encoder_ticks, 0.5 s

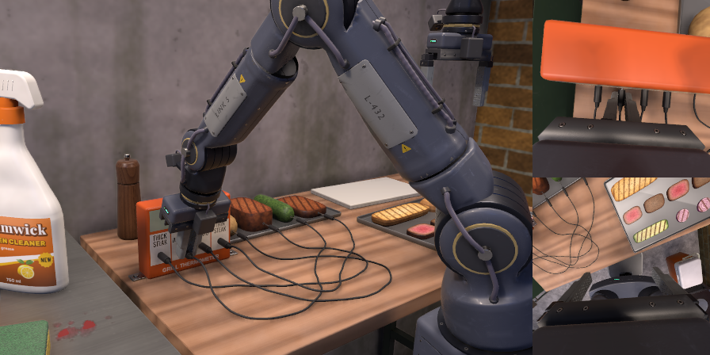R joints -48 25 -3 76 -13 93 45, 374 16 327, 0 0 -100, 0 -100 0, 110. L joints 52 22 14 102 -25 25 -6, 431 515 53, 37 12 -92, 32 -95 1, 12. Torso joints 536. Camera -409 640 412, 92 -30 -25, -31 -95 2
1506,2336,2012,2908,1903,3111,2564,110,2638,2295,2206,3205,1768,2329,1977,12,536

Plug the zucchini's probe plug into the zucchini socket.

1507,2338,2011,2906,1903,3111,2563,110,2630,2305,2204,3191,1764,2305,1983,0,536
